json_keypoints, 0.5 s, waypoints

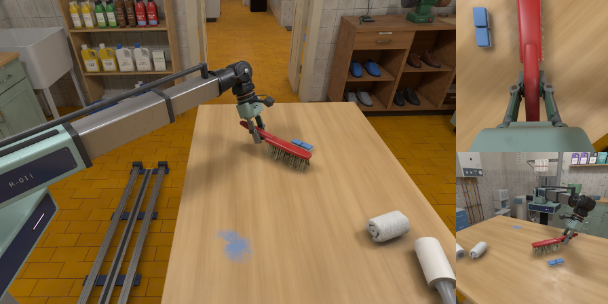R 750 481 48, 32 -28 -90, -67 -74 -1, 20. Base. Camera 660 -365 611, -2 80 -59, 100 1 -3
{"arm": {"points": [711.1, 515.1, 156.3, 763.4, 495.9, 48.2, 736.5, 466.0, 47.9]}, "base": [0.0, 0.0, 0.000]}

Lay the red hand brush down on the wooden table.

{"arm": {"points": [703.2, 507.7, 149.6, 748.9, 480.2, 41.6, 735.5, 465.4, 41.6]}, "base": [0.0, -0.2, 0.000]}
